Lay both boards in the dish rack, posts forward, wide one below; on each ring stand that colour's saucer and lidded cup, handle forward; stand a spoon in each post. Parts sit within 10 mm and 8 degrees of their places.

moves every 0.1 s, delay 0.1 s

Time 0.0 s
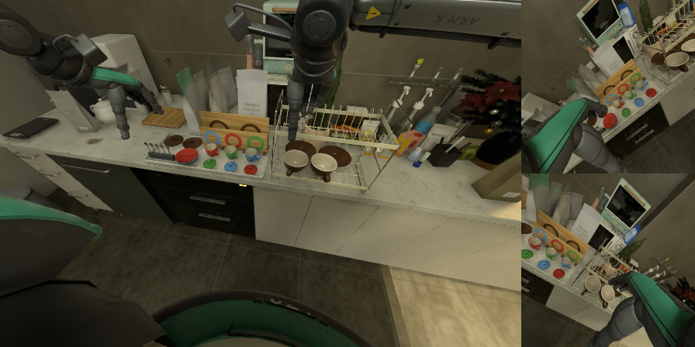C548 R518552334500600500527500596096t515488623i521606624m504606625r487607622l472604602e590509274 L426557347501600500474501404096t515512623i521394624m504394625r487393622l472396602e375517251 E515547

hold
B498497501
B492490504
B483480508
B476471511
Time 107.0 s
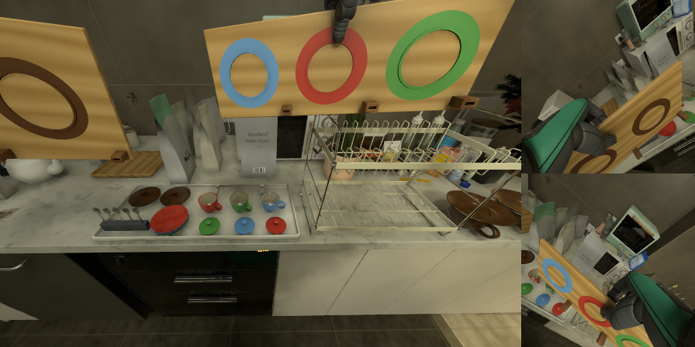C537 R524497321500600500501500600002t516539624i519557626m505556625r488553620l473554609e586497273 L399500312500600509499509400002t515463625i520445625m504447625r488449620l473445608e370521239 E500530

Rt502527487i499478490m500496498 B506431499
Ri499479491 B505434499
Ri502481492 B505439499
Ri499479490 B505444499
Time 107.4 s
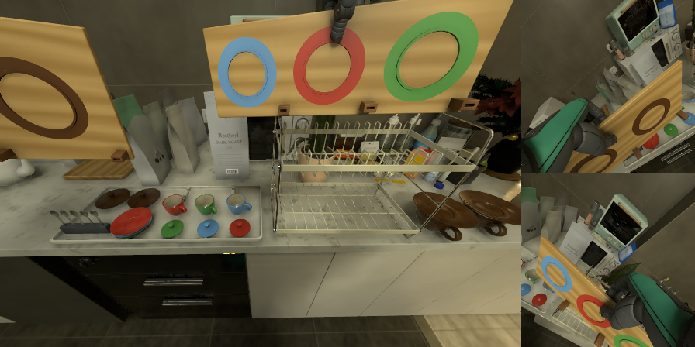C537 R524497321500600500501500600002t518539624i524557626m504556625r488554620l473554608e586497272 L399500312500600509499509400002t515463625i520445625m504447625r488449620l473445608e370521239 E500530

B505451499
B503458499
B502466499
B502474499
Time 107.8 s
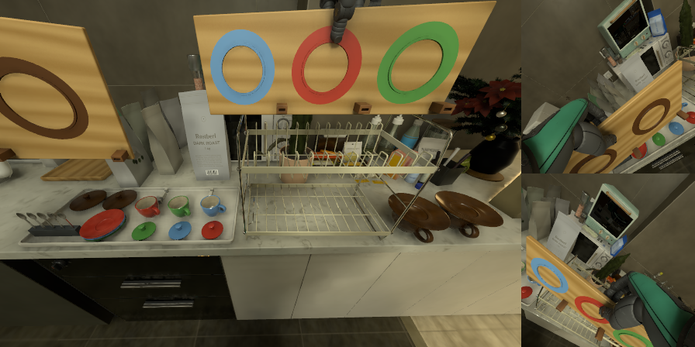C537 R524497321500600500501500600002t518539624i523556625m504556625r488555621l473554609e587497273 L399500312500600509499509400002t515463625i520445625m504447625r488449620l473445608e371521239 E500530

R497498498500500500500t500527487i496479491r501496498l501500500 B502483500
R497499499 B501491500
hold
hold
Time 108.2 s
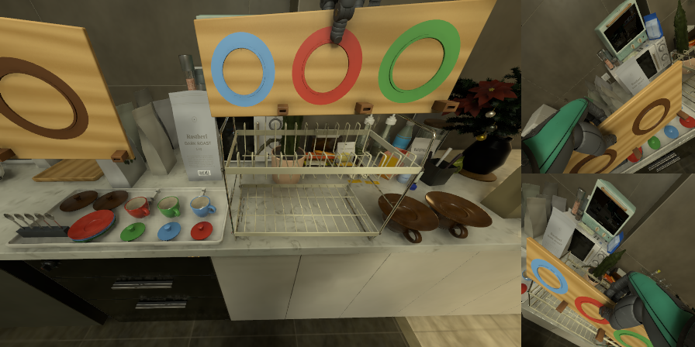C537 R524497321500600500501500600002t518539624i523556626m504556625r488554621l474554609e589497273 L399500312500600509499509400002t515463625i520445625m504447625r488449620l473445608e373521239 E500530

hold
hold
Rt499527487i496479490m500497499
hold
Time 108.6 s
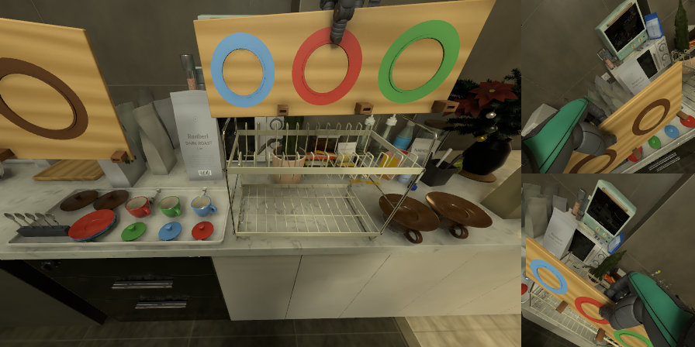C537 R524497321500600500501500600002t518539624i523556626m504556625r488554621l474554609e590497273 L399500312500600509499509400002t515463625i520445625m504447625r488449620l473445608e374521239 E500530

hold
hold
R506500510498499500500e503498496
R513502522497498500500e503499497
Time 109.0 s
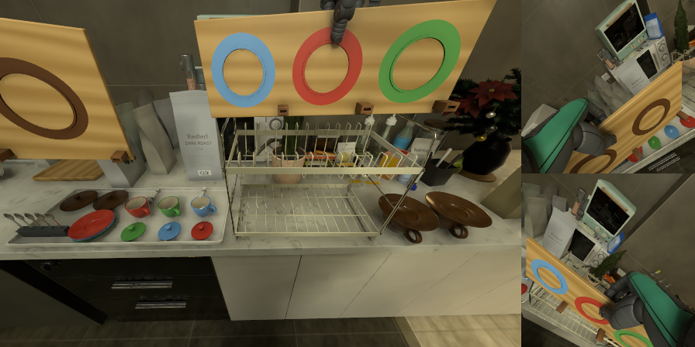C537 R524497322500600500501500600002t517539624i523556626m504556625r488554621l474554609e590497273 L399500312500600509499509400002t515463625i520445625m504447625r488449620l473445608e374521239 E500530

R521505535495498501500e501504502
R522510541494497501500e497508509
R518517543493498500500t498527487
R511523540494498500500
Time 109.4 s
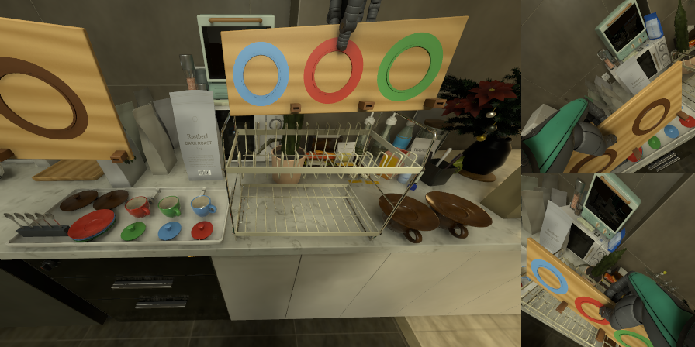C537 R531501335499600492497508600002t517539624i523556626m504556625r488554621l474555609e590498274 L399500312500600509499509400002t515463625i520445625m504447625r488449620l473445608e373521239 E500530

R504530536494499500500
R501531532494500500500
R500526525495500500500
R501518518
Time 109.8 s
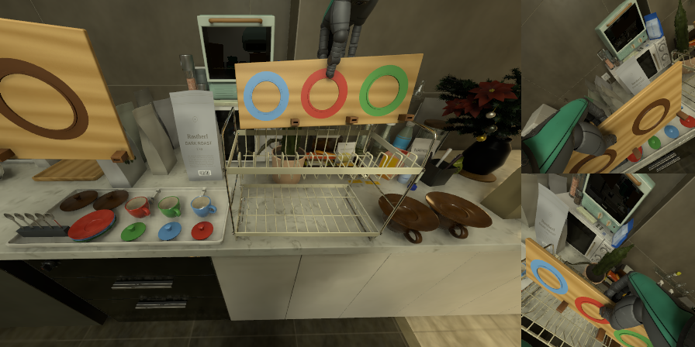C537 R533513349500598483496517598002t517539624i523556626m504556625r488554621l474555609e586503280 L399500312500600509499509400002t515463625i520445625m504447625r488449620l473445608e373521239 E500530

R500508509499500500500
hold
Rt497527487l501500500
Lt503470487r500504498
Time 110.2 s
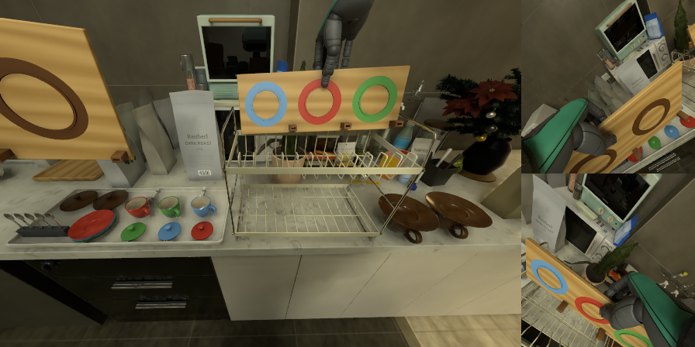C537 R533516353500598481496519598002t517539624i523556626m504556625r488554621l474555609e583505282 L399500312500600509499509400002t515463625i520445625m504447625r488449620l473445608e373521239 E500530

hold
hold
hold
R502510506499500501500
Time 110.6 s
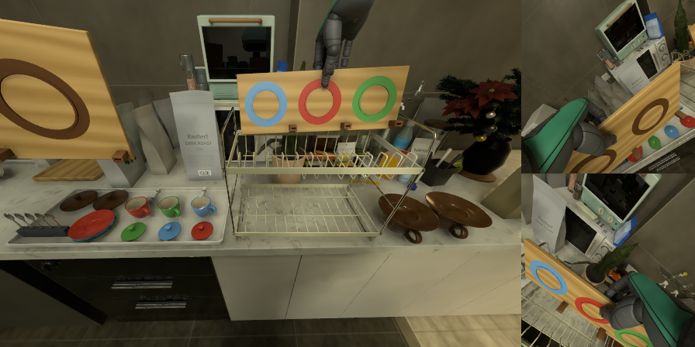C537 R533516353500598481496519598002t516539624i523556626m504556625r488555621l475555609e584505282 L399500312500600509499509400002t515463625i520445625m504447624r487450620l473445608e373521239 E500530

R503522513497500503500e502509503
R504533519496499504500
R504533520496499503500
R503530517496499502500r501495497l501500500
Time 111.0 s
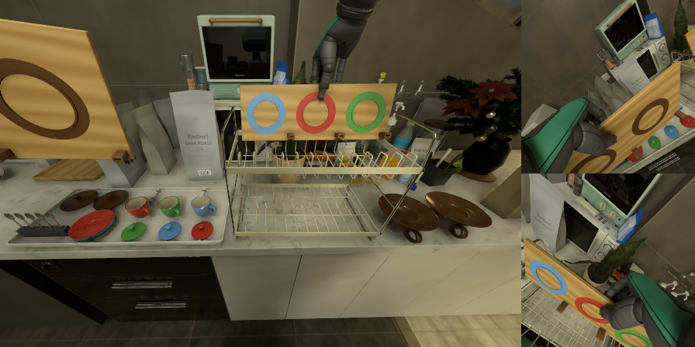C537 R534526358496597477494523597002t516539624i523556626m504556625r488555621l475555609e584508284 L399500312500600509499509400002t515463625i520445625m504447624r487450620l473445608e373521239 E500530

R501525513496500501500
R500520509497500501500
R500516507497500500500r500496498l497501500
R501509503
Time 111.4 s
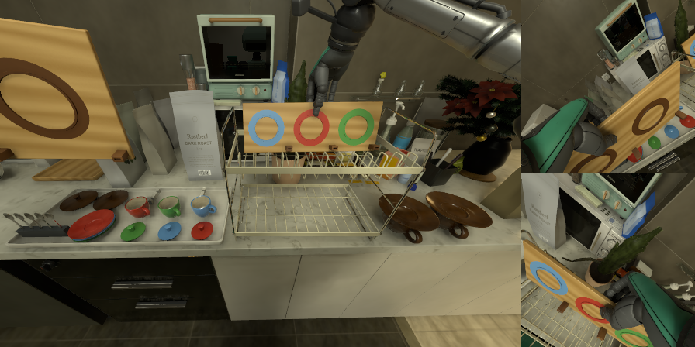C537 R534536363495596472494528596002t516539624i523556626m504556625r489555620l475555609e582514287 L399500312500600509499509400002t515463625i520445625m504447624r487450620l473445608e374521239 E500530

hold
hold
R500498499
hold
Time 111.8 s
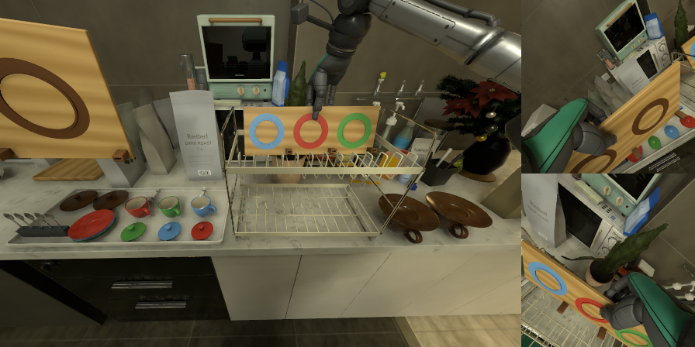C537 R535538364495596471494529596002t516539624i523556626m504556625r488555620l472556609e581515288 L399500312500600509499509400002t515463625i520445625m504447624r487450620l473445608e373521239 E500530

R500499500
R500501499
R500503499
R501504499
R501503500
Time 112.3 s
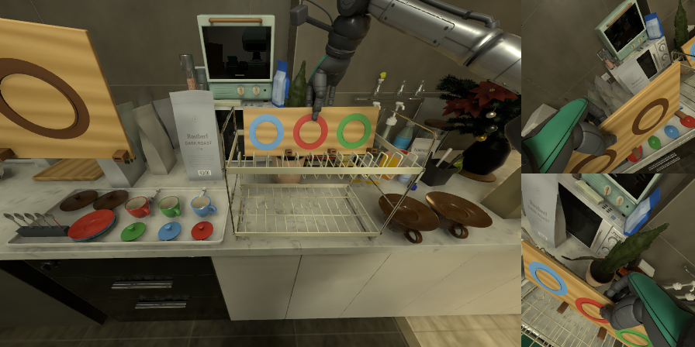C537 R534538364495596471494529596002t516539624i523556626m504556625r488555620l472556609e582515288 L399500312500600509499509400002t515463625i520445625m504447624r487450620l473445608e373521239 E500530

R500498499
R500498499t497526488l500499500
hold
hold
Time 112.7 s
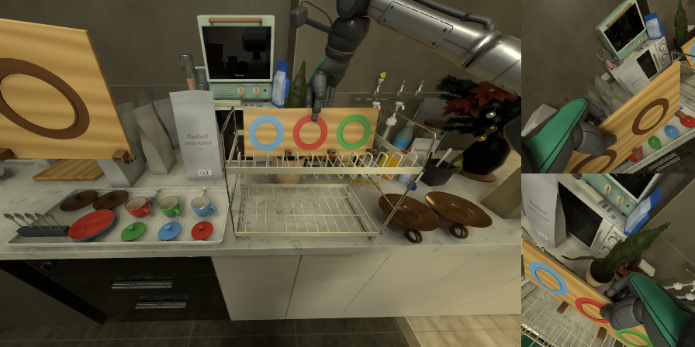C537 R534539364495596471494529596002t516539624i523556626m504556625r488555620l472556609e582515288 L399500312500600509499509400002t515463625i520445625m504447624r487450620l473445608e373521239 E500530

hold
hold
Rt498523490i497482491m500497499l500499500
Rt499510497i498492497m500499500r500498499
Rt501500500i501500500m500501500r500501500l500501500
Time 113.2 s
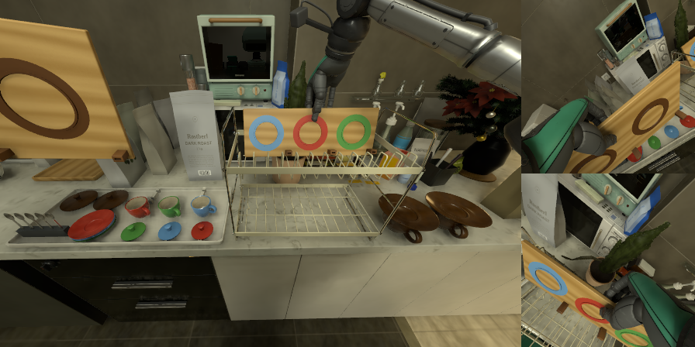C537 R534539364495596471494529596003t516538624i522555626m504556625r488555620l472555609e582515288 L399500312500600509499509400002t515463625i520445625m504447624r487450620l473445608e373521239 E500530

R501500499t501499500i502501500l500502500
Rt500499500i501502500m500502500r500502500l500503500
Rt500499500i500502500m500503500r500503500l500503500
Rt500496500i500505500m500505500r500505500l500505500
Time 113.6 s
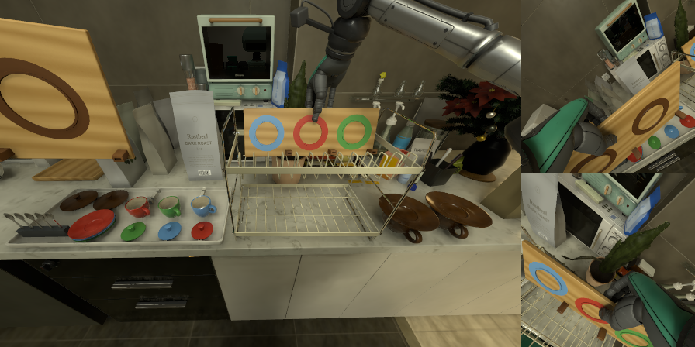C537 R535539364495596471494529596007t516536625i522558626m504557626r488556620l472557609e582516288 L399500312500600509499509400002t515463625i520445625m504447624r487450620l473445608e373521239 E500530

Rt499492500i500509500m500507500r500509501l500508500
Ri499506500r500507501l500508500
Rr500503501
Rt500499500r500501501
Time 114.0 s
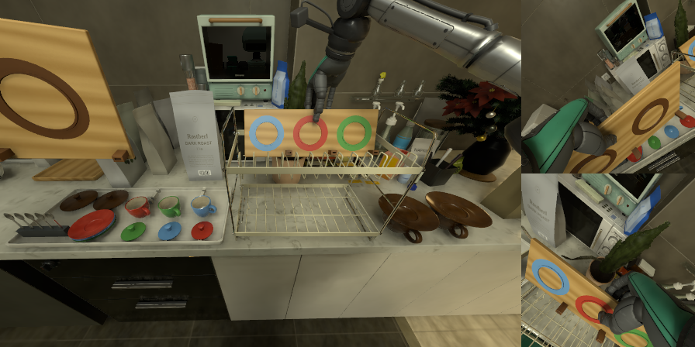C537 R535539364495596471494529596021t515529625i522566626m504565626r488565621l472565609e582516288 L399500312500600509499509400002t515463625i520445625m504447624r487450620l473445608e373521239 E500530

Rl500501500
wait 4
R501499500
hold
hold
hold
R499491503504500500500
R499483506508500500500
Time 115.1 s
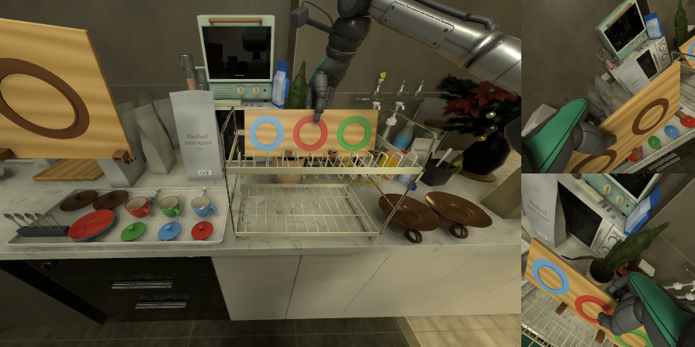C537 R535539364495596471494529596022t515528625i521566626m504565626r488566622l472568609e582515288 L399500312500600509499509400002t515463625i520445625m504447624r487450620l473445608e373521239 E500530

R499477507511500500500
R500478505513500500500
R501478500514500501500
R503481492516501500500
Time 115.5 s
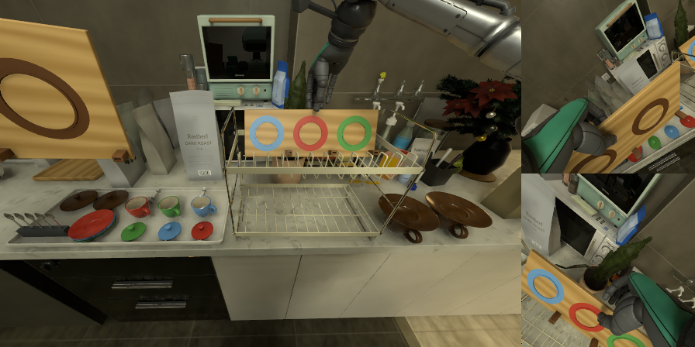C537 R534530367496599486494513599022t515528625i521566626m504565626r488566622l472568609e585513286 L399500312500600509499509400002t515463625i520445625m504447624r487450620l473445608e374521239 E500530

R510491479517502499500
R517503466517503499500e550509469 Lt502470486m501508496r501503499
R525513458516504499500
R527517457515504498500
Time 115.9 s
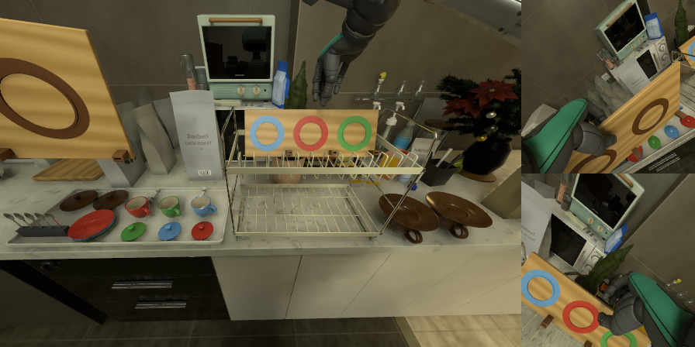C537 R538527361496600507496493600022t515528625i521566626m504565626r488566622l472568609e597515278 L399500312500600509499509400002t515463625i520445625m504447624r487450620l473445608e374521239 E500530

R522516465511503498500
R515513475508503499500
R507507487
hold
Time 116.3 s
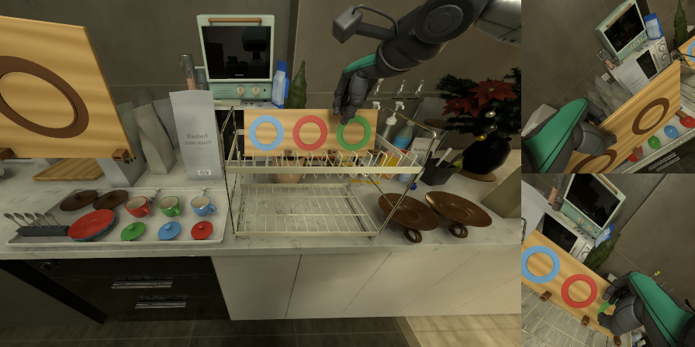C537 R547533347499597526501474597022t515528625i521566626m504565626r488566622l472568609e613522263 L399500312500600509499509400002t515463625i520445625m504447625r488449620l473445608e373521239 E500530

hold
hold
hold
Rt504502500i500504500m500501500
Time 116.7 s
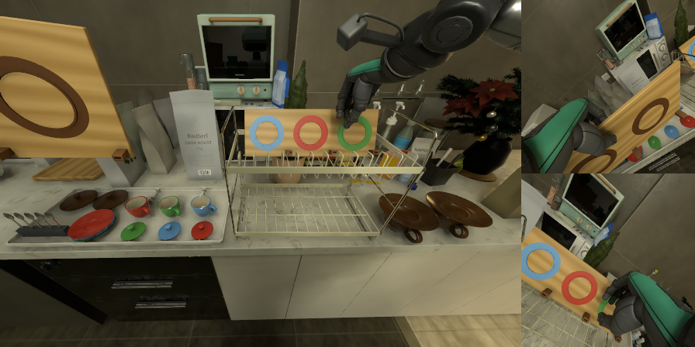C537 R547534346499597525501475597022t515528625i521566626m504565626r488566622l472568609e613522263 L399500312500600509499509400002t515463625i520445625m504447625r488449620l473445608e374521239 E500530

Rt527514497i501525500m499512503r499505501l500501500
Rt546533485i503551491m499545502r498527502l497510500
R501500500t544549468i504562478m500564493r496556493l492530495
Rt519555458i503544477m501566476r496565478l490541487
